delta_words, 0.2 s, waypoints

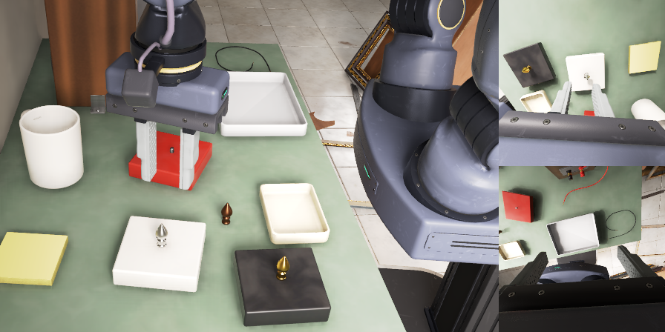R -2 205 955, 0 100 0, 0 0 100, 110. L -55 364 489, 0 100 0, -97 0 24, 32. Camera 1320, 5 58 81, 100 -9 0

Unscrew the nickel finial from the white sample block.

R down 1 away 5 tipaway 0 L left 5 down 24 away 13 cw 23
